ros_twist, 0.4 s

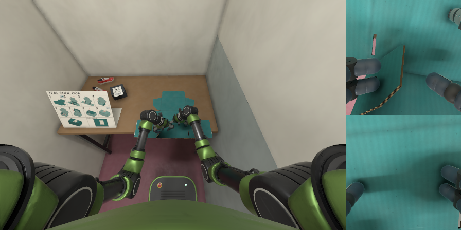R 548 -46 19, 11 -3 -99, -1 -100 2, 90, tips 0 -56 145, 12 52 147, -12 50 146. L 476 68 62, 3 0 -100, 9 -100 1, 47, tips 0 32 129, 12 -31 131, -12 -33 131. Base. Head 0 57. Camera 101 0 857, 54 0 -84, 0 -100 0

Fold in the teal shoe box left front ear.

right_twist: {linear: {x: 0.000, y: 0.000, z: 0.000}, angular: {x: 0.00, y: 0.00, z: 0.00}}
right_gripper: {position: 0.088}
right_thumb: {thumb_x: 0.000, thumb_y: 0.000, thumb_z: 0.000}
right_index: {index_x: 0.000, index_y: 0.000, index_z: 0.000}
right_middle: {middle_x: 0.000, middle_y: 0.000, middle_z: 0.000}
left_twist: {linear: {x: -0.043, y: -0.046, z: -0.016}, angular: {x: 0.00, y: 0.01, z: -0.08}}
left_gripper: {position: 0.046}
left_thumb: {thumb_x: 0.000, thumb_y: 0.000, thumb_z: 0.000}
left_index: {index_x: 0.000, index_y: 0.000, index_z: 0.000}
left_middle: {middle_x: 0.000, middle_y: 0.004, middle_z: -0.001}
cmd_vel: {linear: {x: 0.000, y: 0.000}, angular: {z: 0.000}}
head: {pan: 0.00, tilt: 0.00}
